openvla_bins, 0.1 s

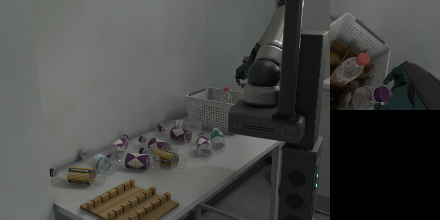R 415 -136 2056, 11 91 40, -64 -24 73, 27, tips 15 18 124, 15 76 125, 7 44 74, -10 40 66, -22 39 59. Base. Camera 1453, -2 -96 -29

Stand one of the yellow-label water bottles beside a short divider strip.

115 127 116 127 116 123 74 128 128 128 128 128 128 128 128 128 128 128 128 128 128 128 128 128 128
